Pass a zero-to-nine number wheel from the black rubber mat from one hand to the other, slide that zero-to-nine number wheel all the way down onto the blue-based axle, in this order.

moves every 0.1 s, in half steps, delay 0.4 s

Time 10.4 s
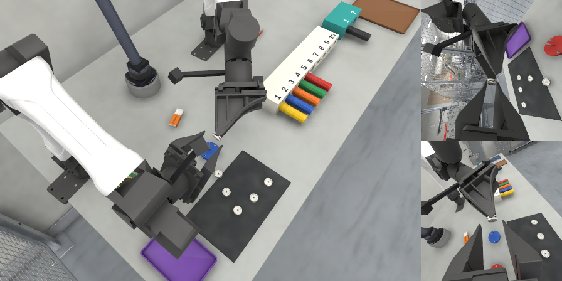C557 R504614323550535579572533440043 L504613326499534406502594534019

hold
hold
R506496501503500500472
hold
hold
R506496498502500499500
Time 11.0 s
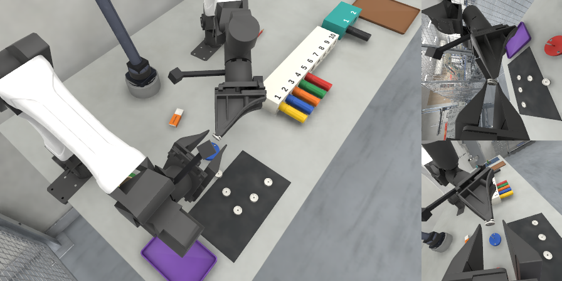C557 R505614323551534579570537439043 L504613326500534406502594534019

hold
R506496498502500499495
hold
hold
L496494501498502501515
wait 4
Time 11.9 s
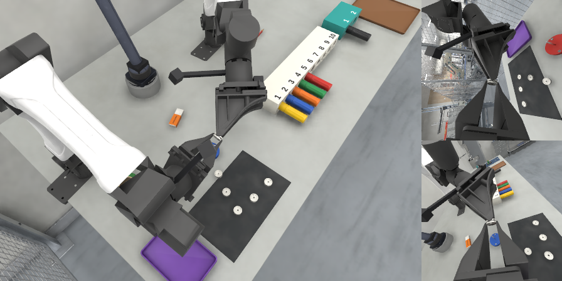C557 R505613323550534579570537440019 L504613326500534406502594534019

hold
L509498518500502500507
L522500536504500499500
L535496556510500500500
R504498499500498497500 L549490573516498497500
R503504503495494497500 L557470580520498496500
R501510507488486494500 L557456580523498497500
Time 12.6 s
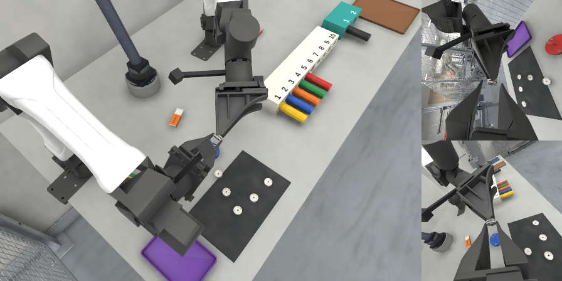C557 R505613323550534579570537440019 L505613326500534406502594534041

R499516511478478489500 L554462585530498496500
R497520515468470482500 L550468588536498497500
R495524519461462477500 L549470589537498495500
R492526522456458471500 L547480593539498497500
R489526522455456470500 L541490593540500499500
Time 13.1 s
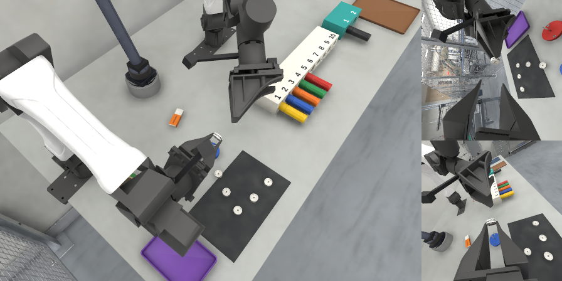C557 R505614323549535580572535440019 L515610337505541409502591541041

R488528520454456468500 L536498589538500500500
R489528519452456467500 L527500578534502501500
R493528516451458465500 L517498566527502501500
R494522515450458463500 L507494551
R493514513450460463500
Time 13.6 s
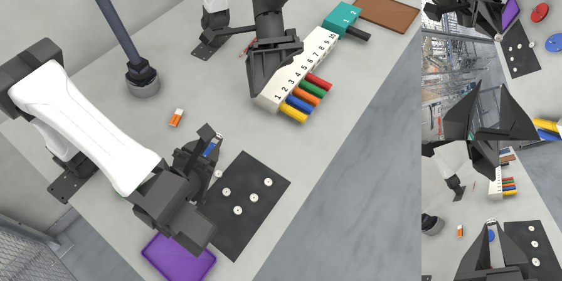C557 R505616325542543580584516448019 L524605347509554416502584554041

R494514512449460462500 L496492521507504499500
R496512511446458462500 L496492511
R496512511446458462500 L497490505502502499500
R496510511444456460500
R496508511443456458500
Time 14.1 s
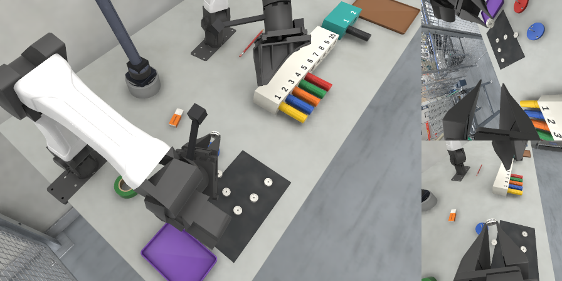C557 R504618328534554577593490465019 L528608355509565425500575566041

R495510509443456458500
R489518512444454460500
R484526513447454463500
R486528511447454463500
R488528510447456463500
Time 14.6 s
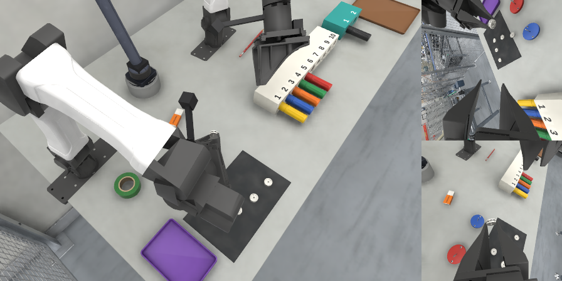C557 R503621331529565570594469490019 L527609356508567426500574567041

R489526509448456465500
R491526508448458465500
R493524508448458465500
R495522507448458465500
R497522505448458465500
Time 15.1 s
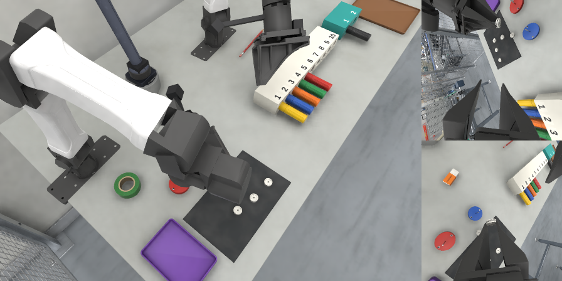C557 R501624334528576559586453520019 L527609356508567426500574567041

R498520504450460463500
R498520501450460463500
R500518500450460463500
R500518500450460463500
R503516500449460462500
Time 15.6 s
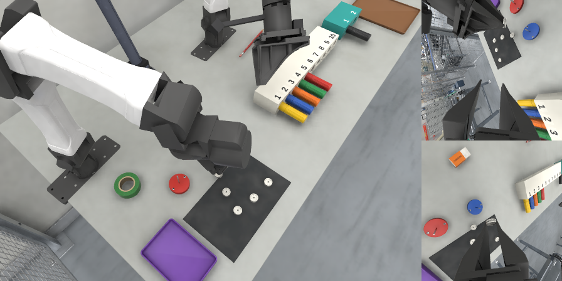C557 R500627336530583547570448548019 L527609356508567426500574567041

R503518500449460462500
R504516499449460462500
R507516499449460462500
R507516499449460462500
R508518501449460462500
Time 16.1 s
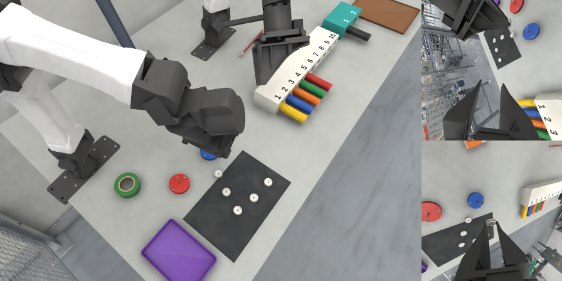C557 R499630338536587535548451572019 L527609356508567426500574567041

R508520501449460462500
R510524502450462461500
R511530501451462462500
R513530503454464462500
R513528503457468466500
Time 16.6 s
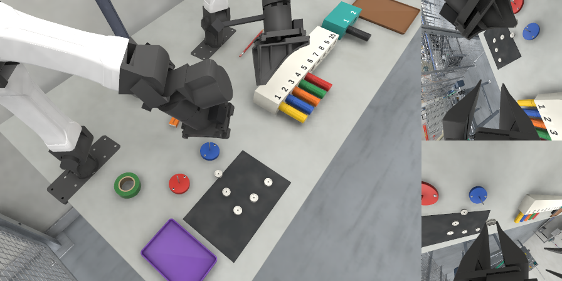C557 R498633341545586523523463590019 L527609356508567426500574567041

R516520500464474468500
R517512499470480473500
R517504496478486476500
hold
R512496496490496488500
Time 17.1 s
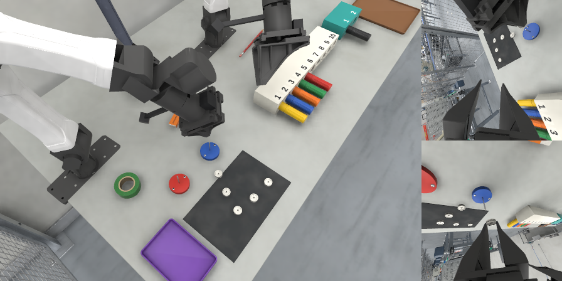C557 R497639343554583515500482598019 L527609356508567426500574567041

R510494497497498493500
R507496499
hold
hold
R495520494499510508500
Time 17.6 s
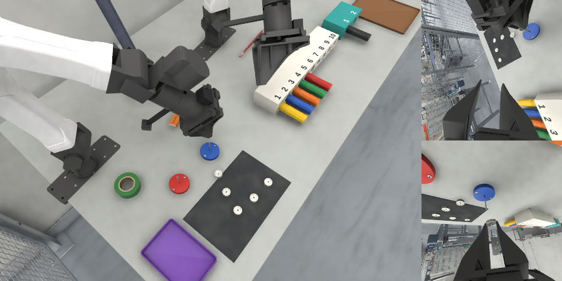C557 R498640343560579511492492599019 L527608356508567426500574567041

R487540487498520517500
R485550484498526523500
R485554484499528524500
R484544487
R487526490
R495510494499510506500
R500500497500506500500 L500486500
hold
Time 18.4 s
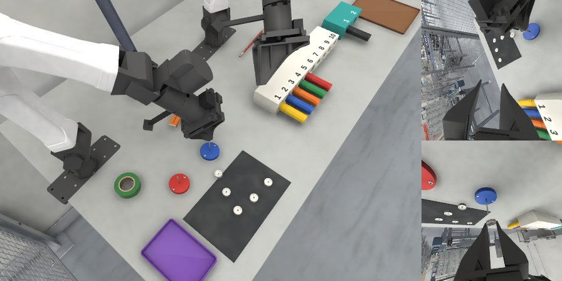C557 R498644342557582508498492600019 L527608356508567426500574567041

R500500497500502500500
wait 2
R500500497497498500500
R499500496496496501500
R497508497497498503500
R499514498498500504500
R497516500499502506500
hold
R503516497498500504500
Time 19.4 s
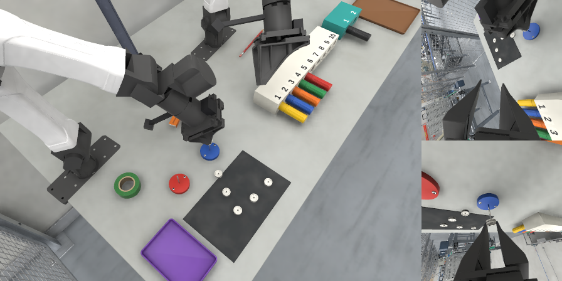C557 R498646341555584505504492600019 L527608356508567426501574567041

R509512498496496501500
R513514497
R513518497
R502524496498500507500
R490526498499502511500
hold
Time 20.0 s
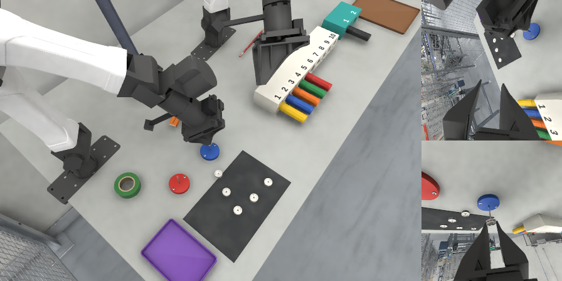C557 R498647341554584505504492600019 L527608356508567426501574567041

R493514501501502507500
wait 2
R496520498501502504500
R499526498500502503500
R497534500
R497544500
R497554500
R497562500
R497556500
R494548499
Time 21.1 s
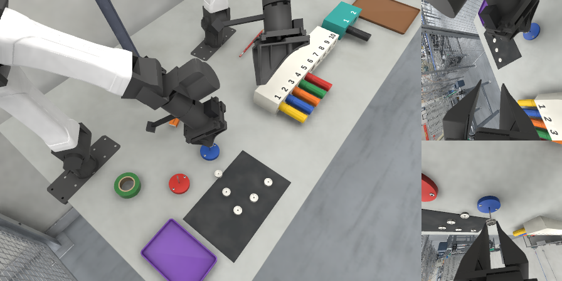C557 R498649341553585505503493600019 L527608356508567426501574567041

R494542499
R494534499
R494528499
hold
R496518498500500500500
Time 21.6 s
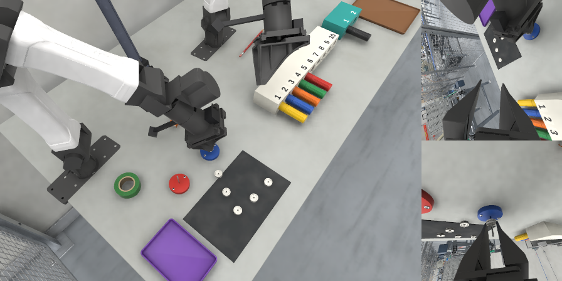C557 R498655341552585504503493600019 L527608356508567426501574567041

R499512498
hold
hold
R497512500500500500510
hold
R497512500
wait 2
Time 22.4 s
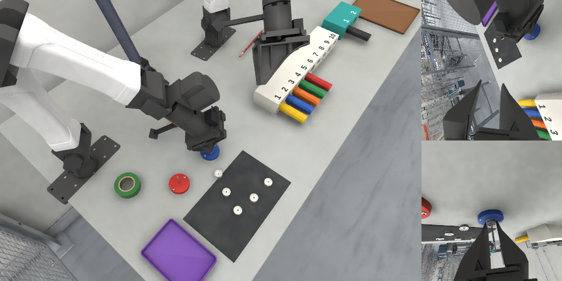C557 R498657341553585504503493600021 L527608356508567426501574567041

hold
R499482498500500500504
R499452498500500497516
R490420498
R480388498499500496508
R478368502501500494500
R469374507502500496500
